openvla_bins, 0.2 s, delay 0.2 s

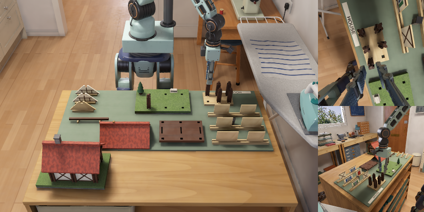R 238 -133 1591, 1 77 64, -1 64 -77, 31. Base. Camera 1069, 0 -75 -66

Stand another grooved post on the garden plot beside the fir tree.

128 136 135 128 128 128 56 128 128 128
